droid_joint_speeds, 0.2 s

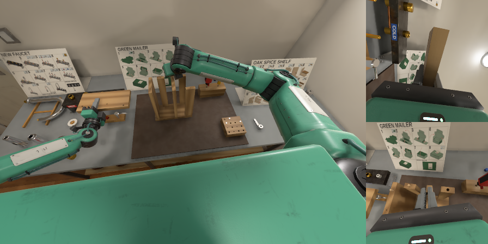R joints 72 27 -73 106 40 -80 -121, 671 -35 300, 65 17 -74, 26 -97 0, 6. L joints 45 70 -84 115 -50 -55 30, 614 368 210, 100 -1 -1, 1 -1 100, 18. Torso joints 791. Base. Head -9 58. Camera 124 -8 707, 52 -8 -85, -15 -99 0

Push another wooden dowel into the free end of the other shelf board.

[-0.04, 0.01, -0.02, 0.00, -0.04, 0.03, 0.01, 1.00, 0.00, 0.00, 0.00, 0.00, 0.00, 0.00, -0.01, 1.00, 0.000, 0.000, 0.000, 0.00, 0.00, 0.00]
